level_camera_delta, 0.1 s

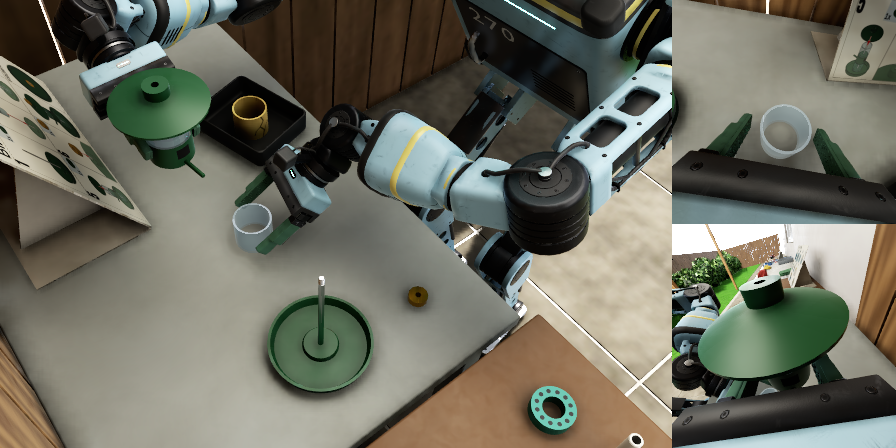R -198 640 611, 59 31 -74, -78 0 -62, 59. L -105 852 633, -70 65 -32, -41 0 91, 85. Camera 889, 2 80 60, 100 -2 0

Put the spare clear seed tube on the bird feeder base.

R500500500500500500485 L497503500500500500500
